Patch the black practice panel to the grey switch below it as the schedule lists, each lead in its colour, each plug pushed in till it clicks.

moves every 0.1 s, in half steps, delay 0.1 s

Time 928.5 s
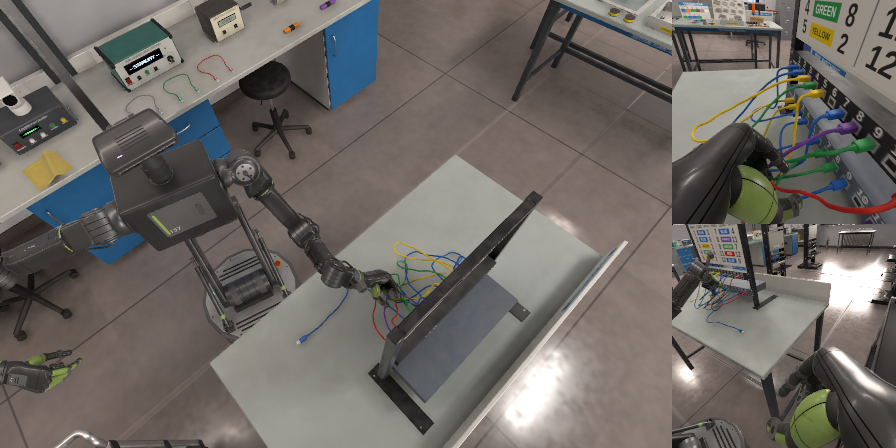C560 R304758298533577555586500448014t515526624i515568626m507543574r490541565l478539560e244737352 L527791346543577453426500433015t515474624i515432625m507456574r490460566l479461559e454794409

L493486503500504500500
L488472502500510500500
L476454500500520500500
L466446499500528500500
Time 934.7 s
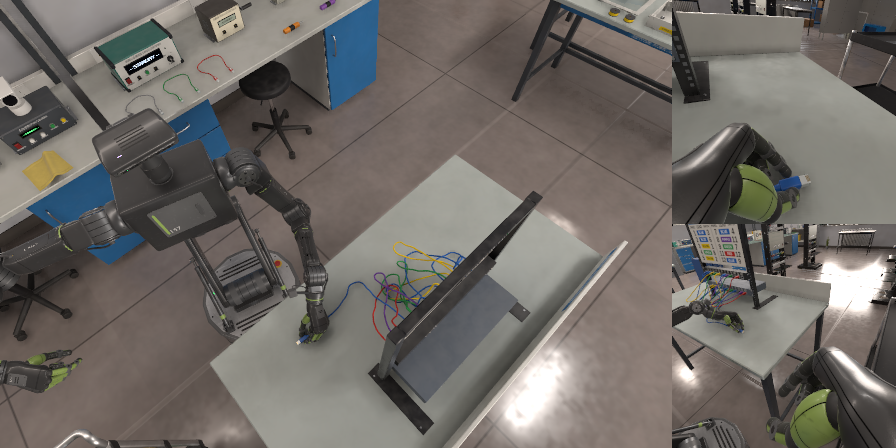C560 R304758298533577555586500448014t515526624i515568626m507543574r490541565l478539560e244737352 L455827325448576461440500580003t515467625i515440626m507456574r490460566l479461559e445803436

Lt500493497i501507497m500500497r500500497l500500498
hold
Lt501491498i501508498m500500497r500500497l501500497
L500502502m500500497r500500497
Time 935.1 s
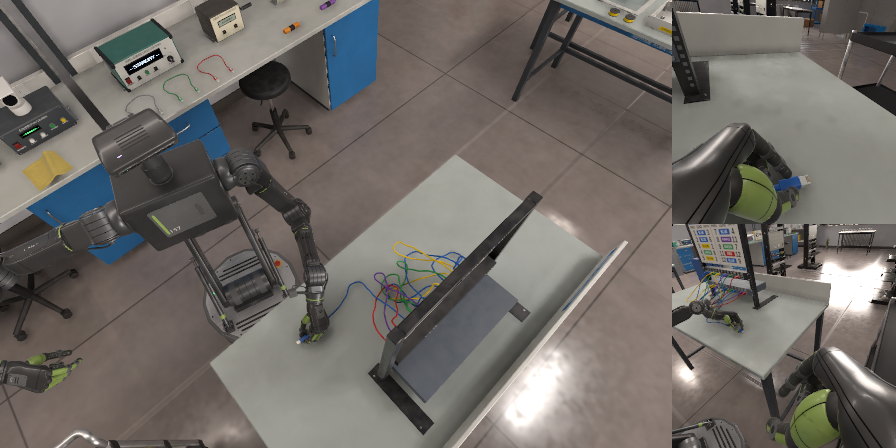C560 R304758298533577555586500448014t515526624i515568626m507543574r490541565l478539560e244737352 L455827325448576461440500580002t514466624i516441625m507456571r490460564l478461557e445803436

L500506502m500500497r500500497l501499498
L500510502m500500497r500500497l500500498
L500512502
L500512502m500500497r500499498l500500498
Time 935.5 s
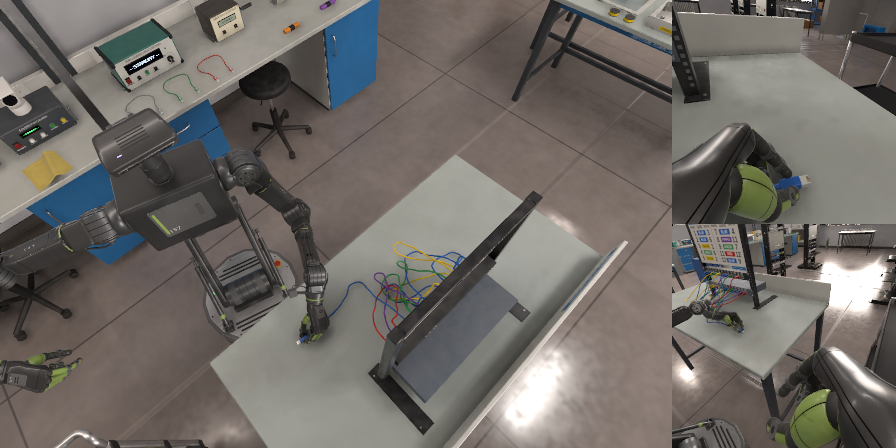C560 R304758299533577555586500448014t515526624i515568626m507543574r490541565l478539560e244737352 L455828325449576460440501580002t516466625i516441626m507456568r490460561l479460555e445803436

hold
hold
L500504502t499490497i501509497m500499498r499499499l500499499
L500500502t500485495i503515495
